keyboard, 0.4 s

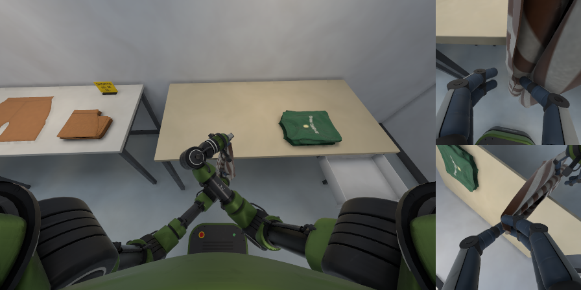R 40 582 387, 34 76 56, -70 60 -39, 0, tips 0 -8 143, 12 -2 144, -12 3 146. L 4 912 372, -16 64 75, 99 14 8, 37, tips 0 27 146, 12 -26 147, -12 -26 147. Base. Head 0 57. Camera 1714, 0 84 54, 100 0 0

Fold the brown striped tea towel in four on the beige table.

L> a3 w3 x1
